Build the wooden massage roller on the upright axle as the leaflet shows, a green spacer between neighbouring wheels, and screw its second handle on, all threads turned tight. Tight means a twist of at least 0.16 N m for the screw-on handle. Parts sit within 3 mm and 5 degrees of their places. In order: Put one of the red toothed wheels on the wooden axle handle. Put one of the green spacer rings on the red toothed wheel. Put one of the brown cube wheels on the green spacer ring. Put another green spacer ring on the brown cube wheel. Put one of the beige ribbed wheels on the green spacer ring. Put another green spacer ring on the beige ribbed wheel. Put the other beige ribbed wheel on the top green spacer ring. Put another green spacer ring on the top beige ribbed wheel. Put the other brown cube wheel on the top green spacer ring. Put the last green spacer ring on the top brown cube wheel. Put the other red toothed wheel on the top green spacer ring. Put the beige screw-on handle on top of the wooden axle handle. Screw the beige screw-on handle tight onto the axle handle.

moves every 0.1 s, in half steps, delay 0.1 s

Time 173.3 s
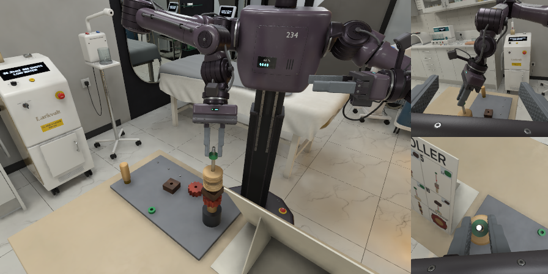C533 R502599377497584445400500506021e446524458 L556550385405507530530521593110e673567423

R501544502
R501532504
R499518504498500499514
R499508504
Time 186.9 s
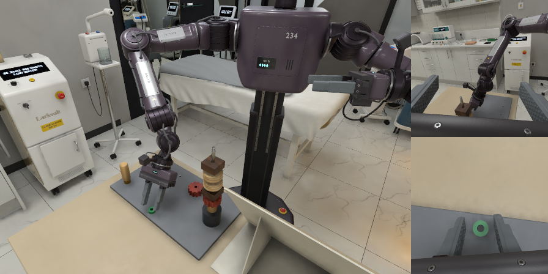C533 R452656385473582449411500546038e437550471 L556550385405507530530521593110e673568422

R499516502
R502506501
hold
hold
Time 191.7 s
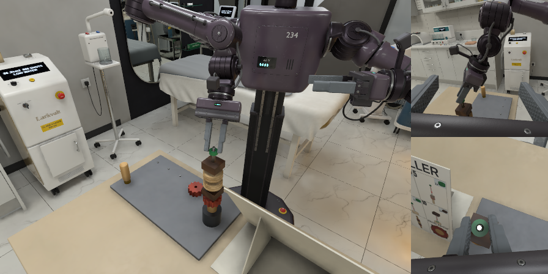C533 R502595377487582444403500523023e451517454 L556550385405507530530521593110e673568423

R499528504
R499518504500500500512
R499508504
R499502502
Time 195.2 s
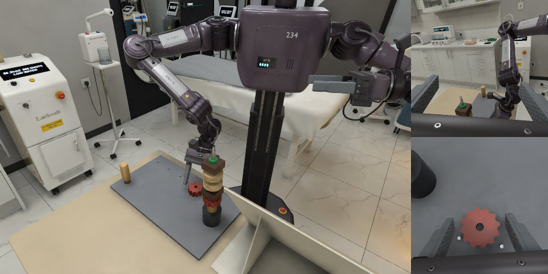C533 R488656408477584451409500542069e440553465 L556550385405507530530521593110e673568423

R501514504500500500460
R499508502500500500460e501510502
hold
R499500502500500500460
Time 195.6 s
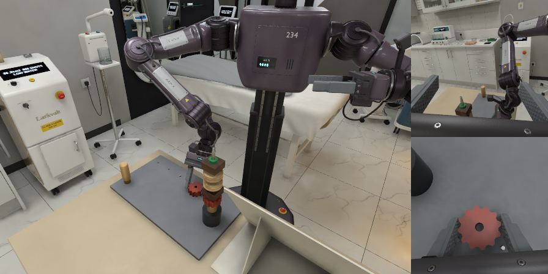C533 R488659408477584451410500543054e441555464 L556550385405507530530521593110e673568423

R501498502500500500490
R501498502500500500490
R499500502498500499490
R499500502
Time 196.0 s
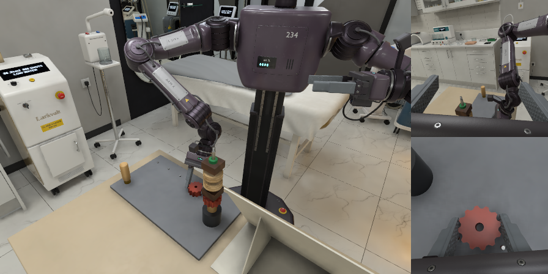C533 R488659408477584451410500543054e441556465 L556551385405507530530521593110e673567423

R499500502500500500500
hold
hold
R499478502
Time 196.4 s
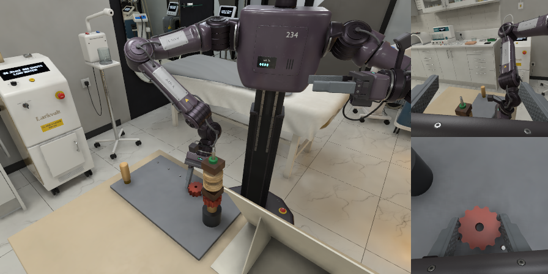C533 R488659408477584451410500543054e441556465 L556550385405507530530521593110e673567423

R500454500
R501430496500496500500
R502416494500492500500
R504406493500490500500
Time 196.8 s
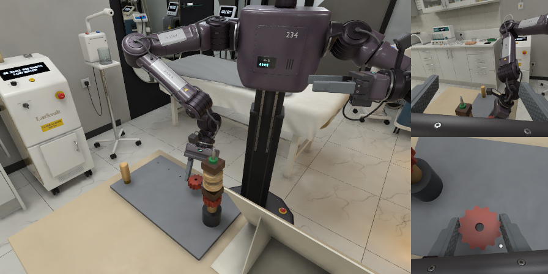C533 R488648407478584450408500540054e439553468 L556550385405507530530521593110e673568423

R505402489499488502500e494460507
R506402487499488502500e498456501
R508402486500488500500
R509400484500486500500
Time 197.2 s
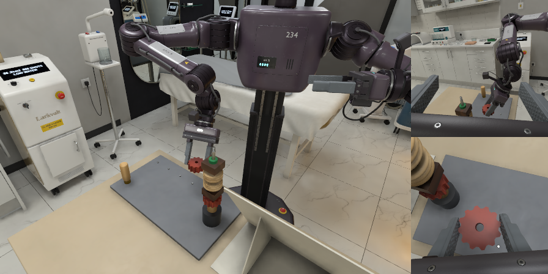C533 R489626405483584448405500532054e437544472 L556550385405507530530521593110e673568423

R511400482500486500500
R514402481500488500500
R514404479500488500500e508454494
R518406474500486500500e515438492
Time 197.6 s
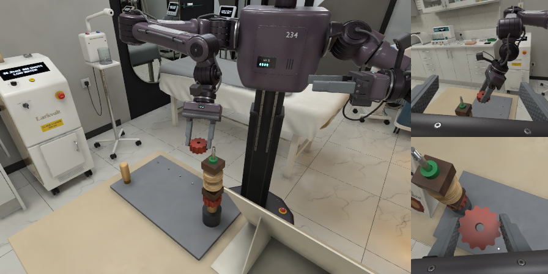C533 R492605400489584447402501522054e437536473 L556550385405507530530521593110e673568423

R522410467500486500500e520432487
R528424452500486500500e527442472
R534442439500486500500
R531472434500488500500
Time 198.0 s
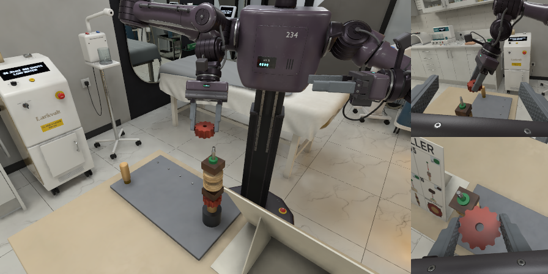C533 R497586391494584446401500511054e441522471 L556550385405507530530521593110e673568423

R523500440500492500500
R515510454498494499500
R508508473
R503504490
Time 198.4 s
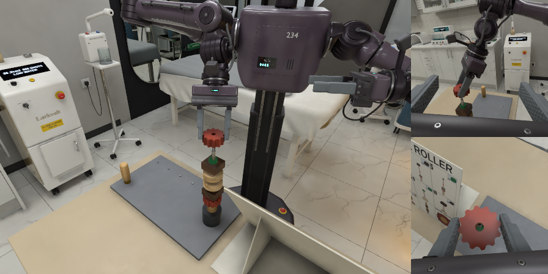C533 R502586378497584446400500505054e446520461 L556551384405507530530521593110e673568423

R500500500
hold
hold
R499506502
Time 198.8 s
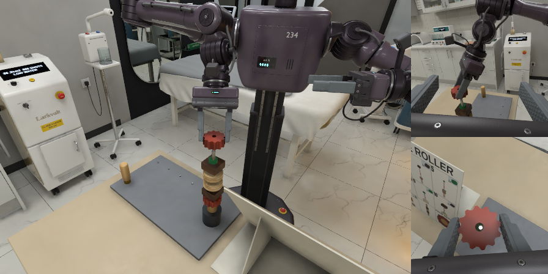C533 R502586377497584445400500505054e446521460 L556550385405507530530521593110e673568423

R499512502
R499516504
R499522504
R499530502
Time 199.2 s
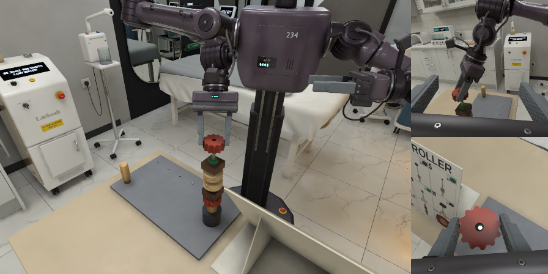C533 R502590377497584446400500505054e446522460 L556550385405507530530521593110e673568423

R499536502
R499532502e502508492
R499522504500500500512
R501510504
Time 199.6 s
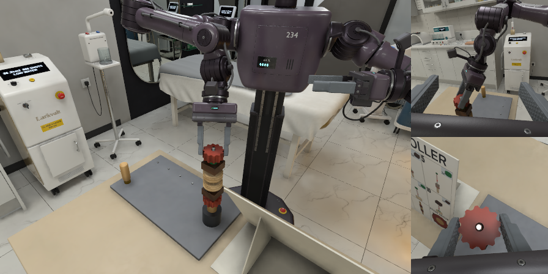C533 R502597377497584446400500506054e446524458 L556550385405507530530521593110e673567423

R501504504
hold
hold
hold
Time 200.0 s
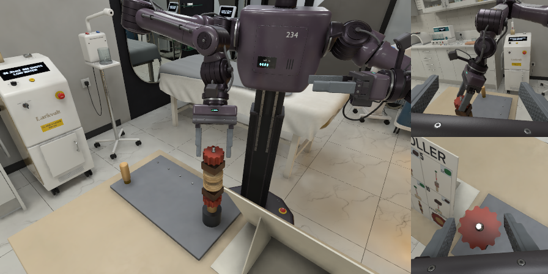C533 R502598377497584446400500505066e446525458 L556550385405507530530521593110e673567423

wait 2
R500480515
R500458531
R492444550506494502500
R480446563512488503500
